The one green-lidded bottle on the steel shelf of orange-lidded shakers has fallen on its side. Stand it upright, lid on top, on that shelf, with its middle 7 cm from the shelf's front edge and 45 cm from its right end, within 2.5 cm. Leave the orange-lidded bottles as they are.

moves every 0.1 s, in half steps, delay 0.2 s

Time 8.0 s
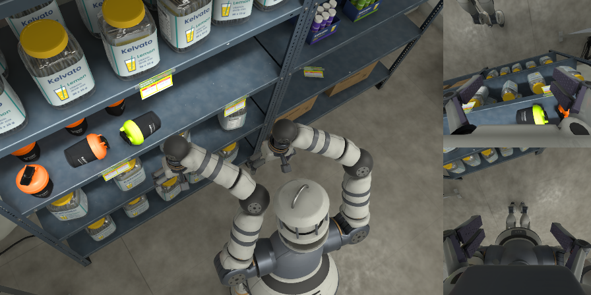C564 R555792376500600500595500532120e616761366 L481792361500600500405500468120e537764337

hold
L496502508500506503500
L491506517502514506500
L482512535503524510500
L471518551504532515500
L465520563505536516500
L464522567505536516500
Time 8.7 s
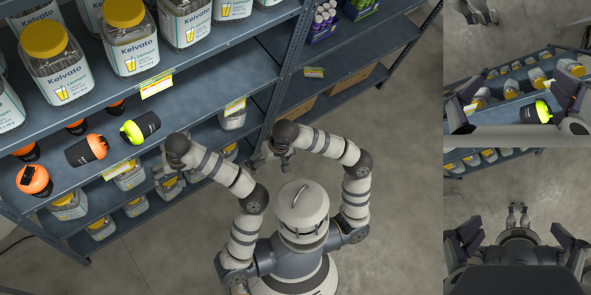C564 R555792376500600500595500532120e616761366 L478794366495600502402495480120e536764338

L462522568505536516500
L462522568506536518500e485514522
L462522568506538518500e485514522
L463522570506536518500e482514519
L463520570508536517500e478512517
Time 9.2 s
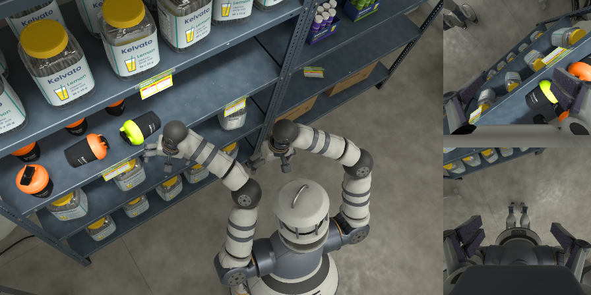C564 R555792376500600500595500532120e616761366 L469799383483598509402482511120e532767342

L464522567508536517500
L463520567508538517500
L465522568506538518500
L463522570506536518500
L463522570506536518500
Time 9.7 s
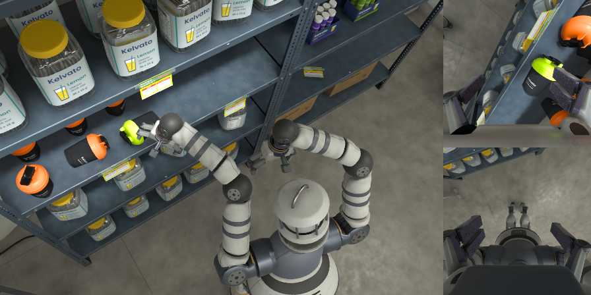C564 R555792376500600500595500532120e616761366 L460805400474594520414468540120e526770347

L463520567506536518500
L466518560505536516500
L474514548507534515500
L483510534507530512500
L489504519505520509500
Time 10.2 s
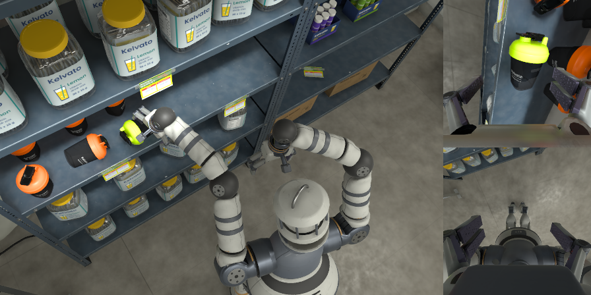C564 R555792376500600500595500532120e616761366 L451810416469590532436456563120e516775351

L495500507
hold
hold
L500502503
L493514508e497512510
L487532516
